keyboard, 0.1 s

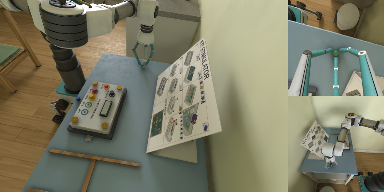R 39 542 662, 0 100 0, 91 0 -42, 28, tips 0 -21 199, 18 10 199, -18 10 199. Base. Camera 557, 6 78 62, 100 -8 0

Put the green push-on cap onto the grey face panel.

> x7 thumb 0 2 0 index -2 -1 0 middle 2 -1 0
